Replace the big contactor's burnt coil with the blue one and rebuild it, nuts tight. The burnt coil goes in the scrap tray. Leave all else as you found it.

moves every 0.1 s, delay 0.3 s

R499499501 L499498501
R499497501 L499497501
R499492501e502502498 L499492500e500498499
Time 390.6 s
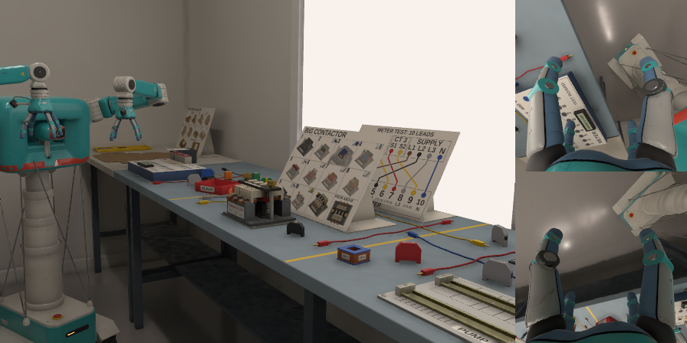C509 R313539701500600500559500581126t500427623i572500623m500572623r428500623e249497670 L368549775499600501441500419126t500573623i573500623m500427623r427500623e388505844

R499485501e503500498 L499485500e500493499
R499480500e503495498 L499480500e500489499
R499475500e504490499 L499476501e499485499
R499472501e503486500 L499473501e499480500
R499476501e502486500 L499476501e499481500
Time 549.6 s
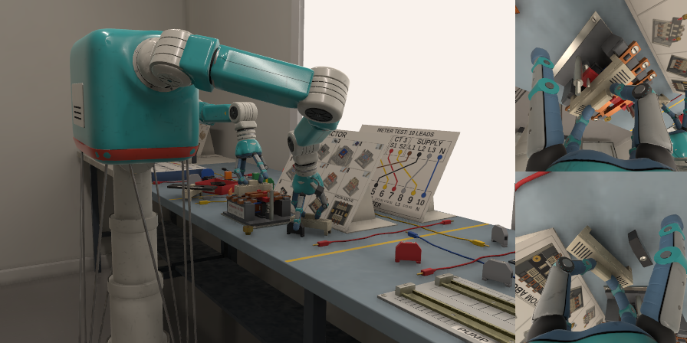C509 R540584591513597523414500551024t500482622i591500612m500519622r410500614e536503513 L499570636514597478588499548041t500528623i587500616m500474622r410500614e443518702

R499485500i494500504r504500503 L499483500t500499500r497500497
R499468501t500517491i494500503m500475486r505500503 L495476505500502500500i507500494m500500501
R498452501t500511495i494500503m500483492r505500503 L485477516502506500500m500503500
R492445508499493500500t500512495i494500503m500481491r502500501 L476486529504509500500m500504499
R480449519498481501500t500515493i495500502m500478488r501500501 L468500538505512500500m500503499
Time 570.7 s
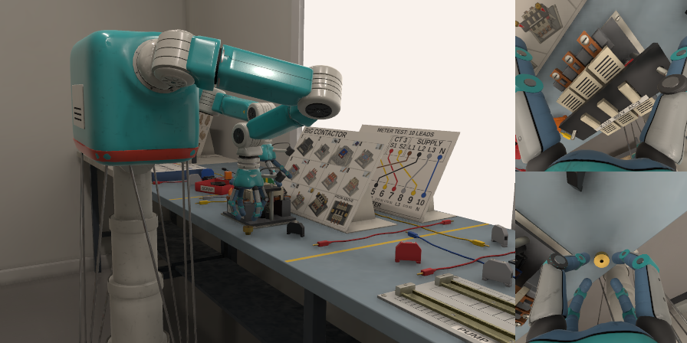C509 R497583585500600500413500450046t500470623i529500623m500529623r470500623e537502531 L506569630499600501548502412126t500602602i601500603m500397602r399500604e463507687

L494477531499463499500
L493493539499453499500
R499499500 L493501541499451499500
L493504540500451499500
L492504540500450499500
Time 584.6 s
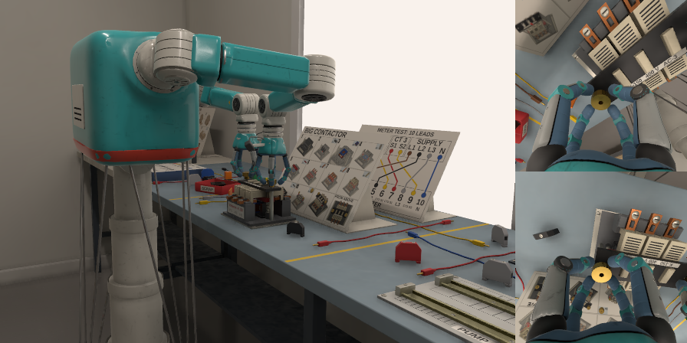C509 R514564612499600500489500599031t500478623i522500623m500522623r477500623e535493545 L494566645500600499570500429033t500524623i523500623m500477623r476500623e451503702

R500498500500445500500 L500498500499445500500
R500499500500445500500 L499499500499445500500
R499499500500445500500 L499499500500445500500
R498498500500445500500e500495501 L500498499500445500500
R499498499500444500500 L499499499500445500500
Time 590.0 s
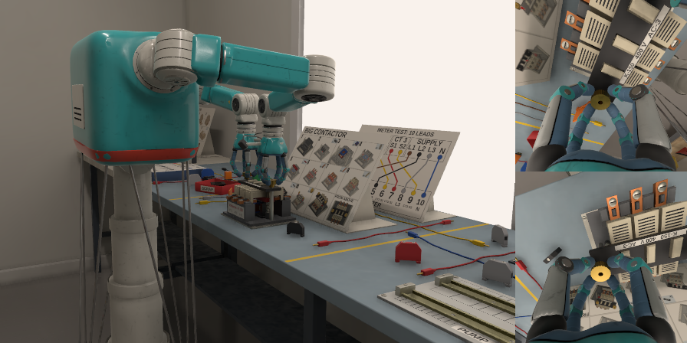C509 R514564612500600500549500587030t500479623i521500623m500522623r479500623e535494545 L494566645500600500515500401031t500522623i522500623m500478623r478500623e452500703

R500499500500445499500 L500498499499445499500
R499499500500445500500 L499499499500444499500
R499498500500444500500 L499499499500444500500
R499498500500445500500e500493502 L499498500500445500500
R499499499500445500500 L499499500500445500500
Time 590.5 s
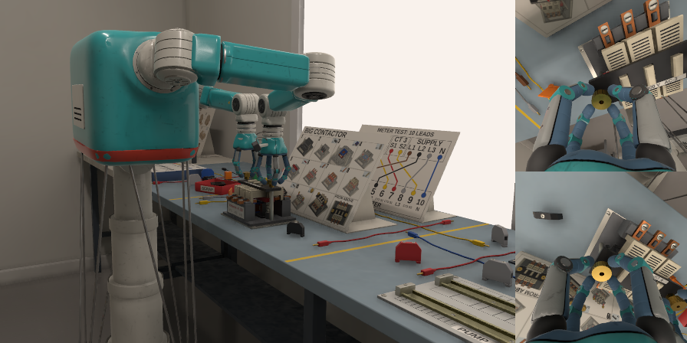C509 R514564612500600500459500591031t500478623i522500623m500522623r477500623e535492545 L494566645500600500589500454031t500522623i522500623m500477623r477500624e450505702

R499499500500445500500 L499499499500445500500
R499499500500445500500 L500499499500445499500
R499498500500444499500 L500499499500445499500
R499499500500444499500e500495501 L499499500499445500500
R499499500500444500500 L500498500499444499500
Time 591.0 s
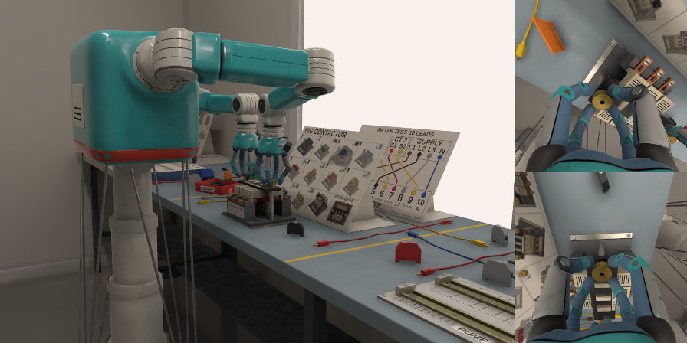C509 R514564613500600500402500522031t500478623i522500623m500522623r477500623e535490546 L494566645500600500590500544031t500522623i522500623m500477623r477500624e449509701

R499498500500445500500 L499499500500445499500
R499498499500445500500 L499499499500445500500
R499499499500448500500e500495501 L499498499499448500500
R499499499500467500500 L500499500500467500500
L499499500500489500500
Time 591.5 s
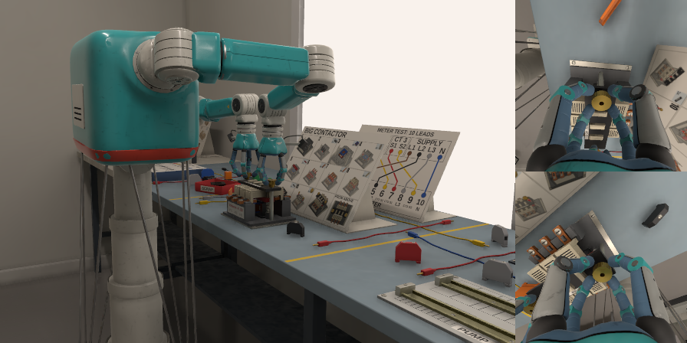C509 R514564613500600500440500420031t500478623i522500623m500522623r477500623e535488547 L494566645500600500498500600031t500522623i522500623m500477623r477500624e447518699

hold
hold
Rt500504500i496500500m500496500r504500500 Lt500497501i495500500m500504500r505500500
Rt500505500i495500500m500495500 Lt500496501m500505500r506500500
Ri495500500r504500500 Lt500495500i495500500m500505500
Rt500505500i495500500m500499500r505500500 Lt500494500i495500500m500506500r502500500
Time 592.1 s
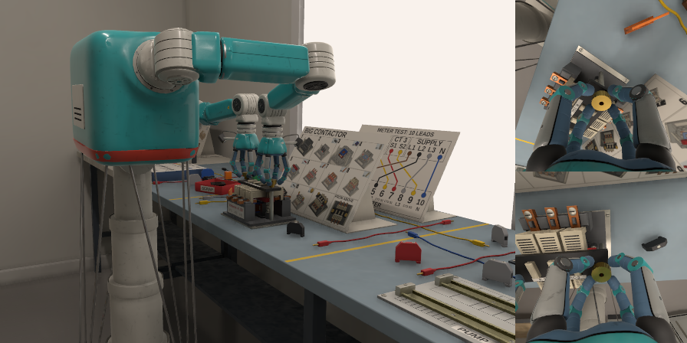C509 R514564612500600500466500406031t500478623i522500623m500522623r477500623e535487547 L494566645500600500469500595031t500522623i522500623m500477623r477500624e446521698

Rt500501500i499500500m500499500r501500500 Lt500497498i496500498m500504498r506500497
Rt500504498i493500497m500492497r506500497 Lt500493496i490500495m500510495r512500494
R499499500t500508495i486500493m500485493r512500494 Lt500492495i487500493m500513493r515500493
Rt500511494i482500491m500481491r516500492 Li488500494r513500494
R499498500500503500500i483500491m500482491 L499498499500504500500
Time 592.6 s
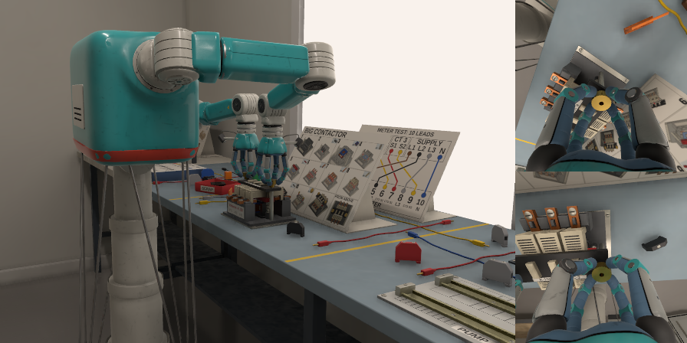C509 R514564613500600500465500406025t500482624i519500624m500520624r481500624e535487547 L494566645500600500469500595024t500518624i518500624m500481624r481500624e446521698

R499498500500523500500 L499498500500523500500m500511495
R499498500501544500500 L499498500501543500500
R499498500501553500500i485500492 L499498499501553500500
R499498500500555500500e500501500 L499498499500555500500
R499498500500555500500 L499498500500555500500
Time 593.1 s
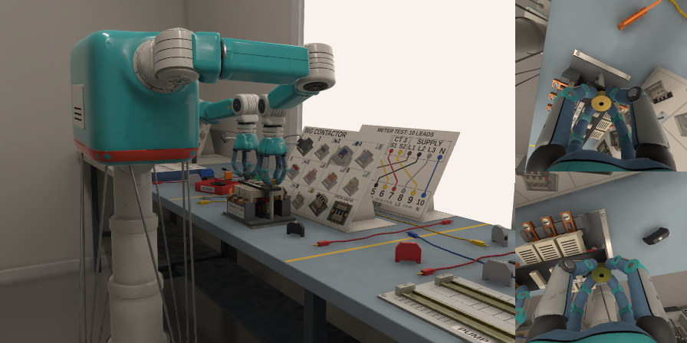C509 R514564612500600500444500417022t500484622i517500623m500519623r482500622e535488547 L494566645500600500493500600022t500517623i517500623m500482623r482500623e446520699

R499498500500555500500 L499498500501555500500
R499498500500556500500 L499498499501556500500
R499498500500556500500 L499498499500556501500
R499498500501555500500e500502499 L499498500500555501500
R499498500501556500500 L499498499501555500500i488500494m500512494r513500494
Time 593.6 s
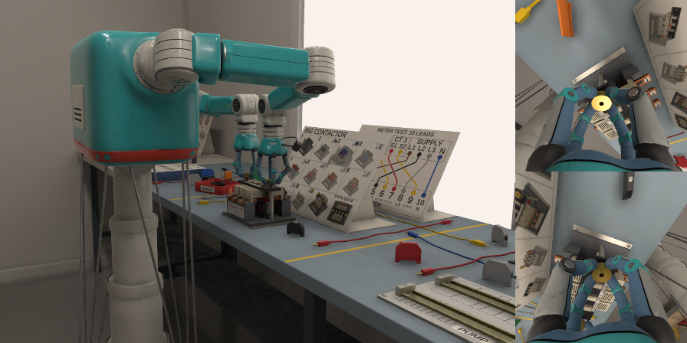C509 R514564612500600500401500516022t500484622i517500623m500519623r483500622e535490546 L494566645500600500587499549022t500518623i517500623m500482623r482500623e449511701

R499498501500556500500 L499498499501556500500i489500495m500511495
R499498501500555500500 L499497500500556500500
R499498501500555500500i483501492r514501493e500503499 L499497500500555500500t500491496i486500493m500513494r514500494
R499498500500555500500 L499498500501555500500t500492497i488500495m500511495r512500495
R499498500500555499500 L499498499501555500500
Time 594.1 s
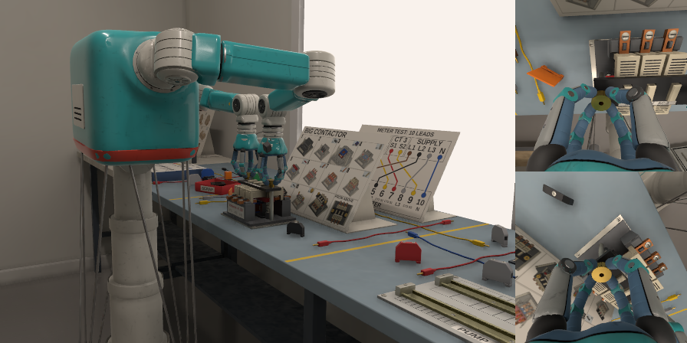C509 R514564612500600500463500593022t500483622i518500623m500518623r483500622e535492545 L494566645500600500586500449022t500518623i517500623m500482623r482500623e451504702

R499499500500552499500 L499497499500551500500
R500498500500533500500 L499497500500533500500i488500494
R500498500500512500500
hold
L499498500500500500500
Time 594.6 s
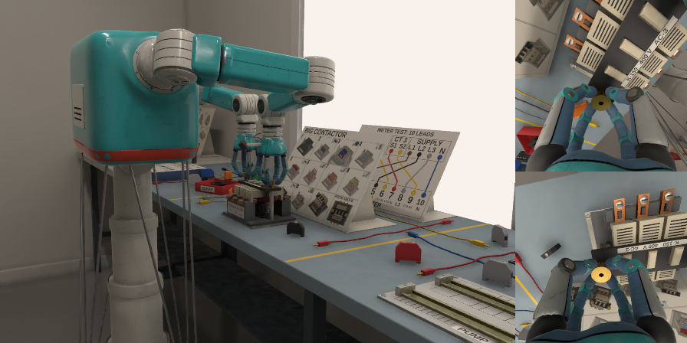C509 R514564612500600500550500587022t500483622i517500623m500518623r482500622e535495545 L495566645500600500515500401022t500518623i517500623m500482623r482500623e452500702

hold
Rt500508497i487501494m500488494r511501495 Lt500494497i491500496m500509496r509500496
Rt500503499i496500498m500496498r504500498 Lt500498499i497500499m500503499r503500499
Rt500499500i501500500m500501500r499500500 Lt500501500i501500500m500499500r499500500
Rt500498500i502500500m500502500r498500500 Lt500502500i502500500m500498500r498500500
Rt500497500i503500500m500503500r497500500 Lt500503500i503500500m500497500r497500500
R499499500 Lt500503500i503500500m500497500r497500500
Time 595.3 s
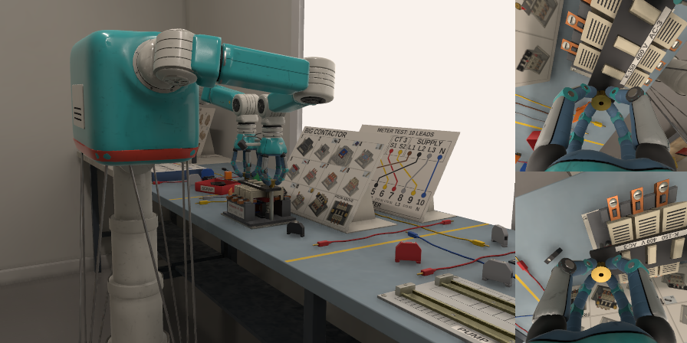C509 R514564612500600500552500586024t500482623i519500623m500519623r481500623e535495545 L495566645500600500513500401024t500518623i518500623m500481623r481500624e452499702

Rt500498499 Lm500498500
Li502500500
R499499499500496500500t500499500i502500500m500501500r499500500 L499499499500496500500
R499499499500477500500e500495502 L499499499500477500500m500499500
R499499500500456500500t500499501r499500500 L499498499500456500500
R499498500500446500500 L499498500500447500500
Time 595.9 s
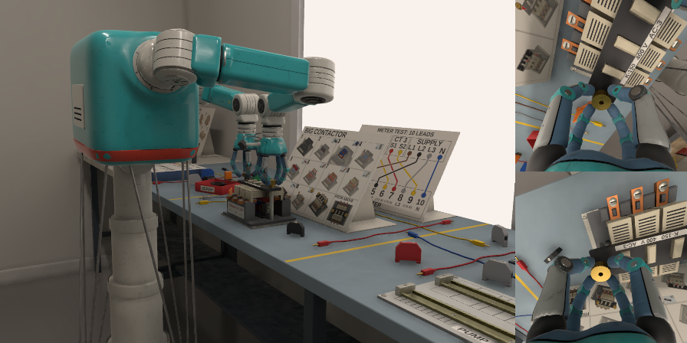C509 R514564612500600500551500586030t500478622i521500623m500522623r479500623e535495545 L494566645500600500514500401031t500522623i522500623m500478623r478500624e452499702

R500498500500445500500 L499499500500445499500
R500499499500445500500 L499499499500445499500
R499499499500444500500 L499499499499445499500
R499499500500445500500e500492503 L499499500499445500500
R499498500500445500500 L499498500499444500500
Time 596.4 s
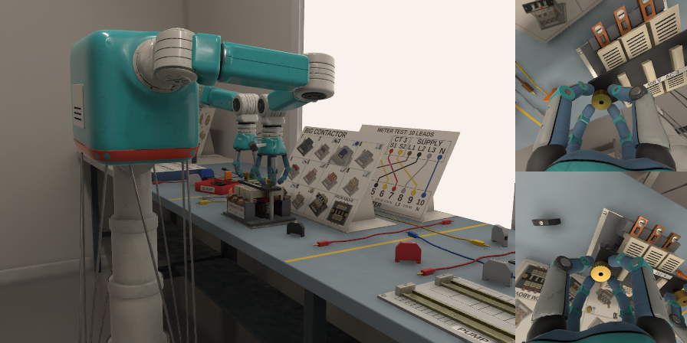C509 R514564612500600500469500595032t500477623i523500623m500522623r478500623e535492546 L494566645500600501583500445032t500522623i522500623m500477623r477500624e451504702

R499498500500445500500 L499498500500445500500
R500499500500444500500 L499499499500445499500
R500499500500444500500 L500499499500444499500
R499498500500445500500 L499499499500444500500
R498498500500445500500 L500499500499445500500
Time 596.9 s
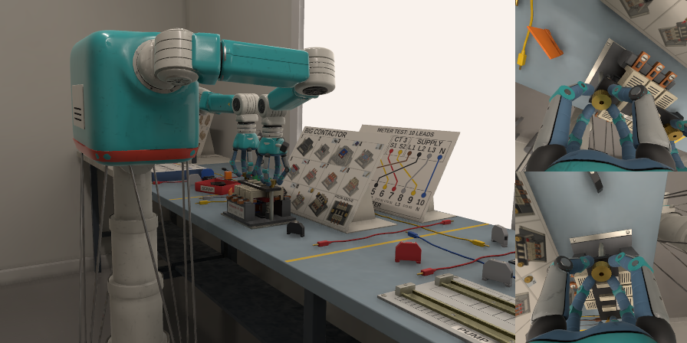C509 R514564612500600500402500521032t500477623i523500623m500522623r478500623e535490546 L494566645500600500590500544032t500522623i522500623m500477623r477500624e449511701

R499498500501445500500e500494501 L500499500499445499500
R499499500501444500500 L499498500500445499500
R499499499500448499500 L499498499500448500500
R499499499500467499500 L499499499500467500500
hold
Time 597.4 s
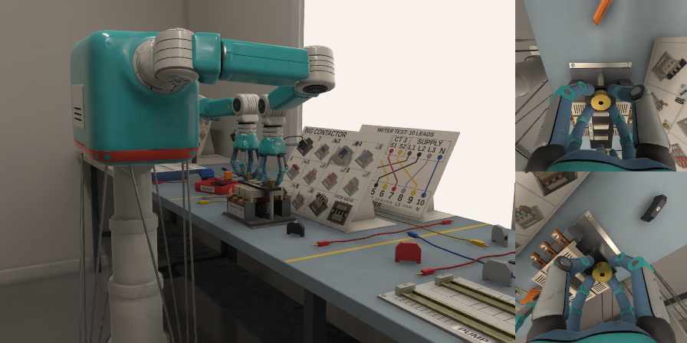C509 R514564613500600500432500427032t500477623i523500623m500522623r478500623e535488547 L495566645500600500508500600032t500522623i522500623m500477623r477500624e447518699

hold
L500499500500500500500
hold
Rt500505500i495500500m500496500r503500500 Lt500495500i495500500m500504500r505500500
Rm500495500r504500500 Lt500494500i494500500m500505500r506500500
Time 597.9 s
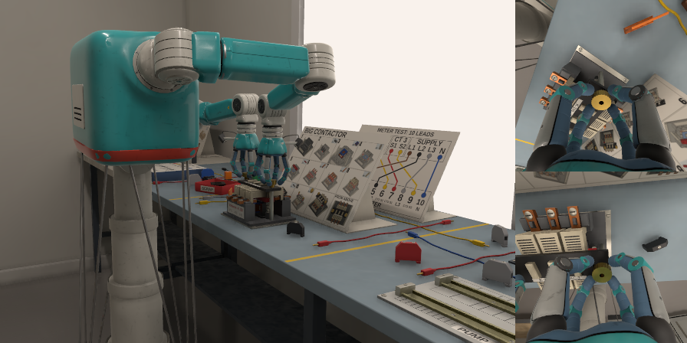C509 R514564613500600500466500406032t500477623i523500623m500522623r478500623e535488547 L494566645500600500469500595032t500522623i522500623m500477623r477500624e446521698

Rt500505500i495500500m500495500 Lt500494500m500505500r506500500
Rt500505500i494500500m500499500r504500501 Lt500499500m500505500r506500500
Rr504500501 Lt500497498i496500498m500503499r504500498
Rt500502499i497500499m500497499r501500499 Lt500492496i489500495m500509496r510500495
Rt500505497i491500496m500489496r508500496 Lt500489495i486500493m500512494r513500493
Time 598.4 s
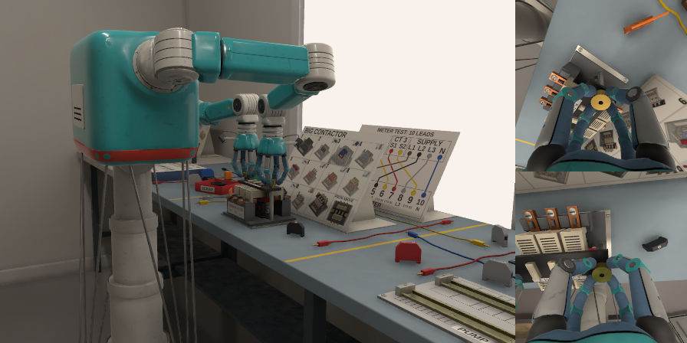C509 R514564613500600500465500406024t500482624i519500624m500520624r481500623e535488547 L495566645500600500469500595024t500518624i519500624m500481624r482500624e446521698

Rt500509495i485500492m500483492r514500492 Lt500490496
R499499500500504500500t500512494i482500490m500481490r517500491 L499498499500504500500t500491496
R499498500500523500500t500511494i483500491m500482491 L499498499500523500500
R499498500500543500500 L499498499500544500500
R499498499500553500500r515500492e500501500 L498498499500553500500
R499498499500555500500 L498498499501555500500
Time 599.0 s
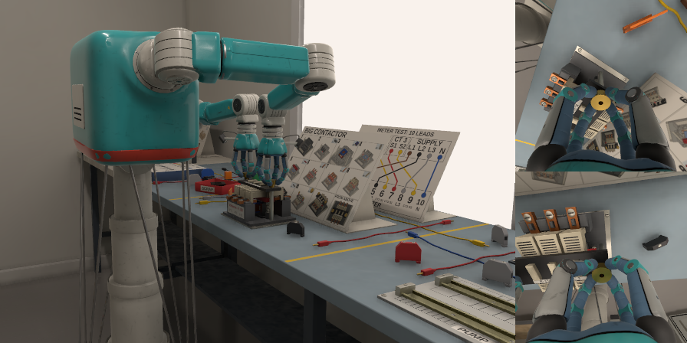C509 R514564613500600500459500409021t500484623i517500623m500519623r482500622e535488547 L495566645500600500475500597021t500517623i518500623m500482623r483500623e446520698

R499498499500555500500 L498498499501555500500
R499498499501556500500 L498498500501556501500t500490495i486500493m500512494r514500493
R499498500500556500500e500503499 L498498500500556501500t500489494i484500492m500514493r515500492
R499498500500556500500 L498498500500555500500t500490495i486500493m500512494r514500493
R499498500500555500500 L498498500501555500500t500491496i488500494m500510495r512500494
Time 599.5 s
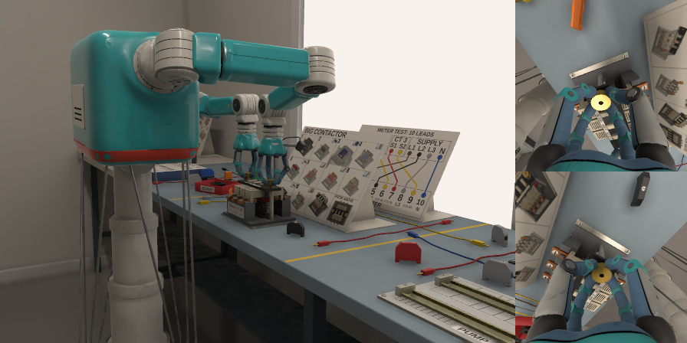C509 R514565612500600500400500495021t500484623i517500623m500519623r482500622e535490546 L494566645500600500575500566021t500517623i518500623m500483623r483500623e449512701

R499498500500555500500e500501500 L499498500501556500500t500490495i486501493m500512494r513501493
R499498500500556500500 L499498501501556501500t500489495i484501493m500513494r515501493
R498498500500556500500 L499498501501555500500t500490495i486501493m500512494r513501493
R499498500500556500500 L499498501501555500500t500491496i487501494m500511495r512501494
R499498500500556500500 L499498501501555500500t500490495i485501493m500513494r514501493
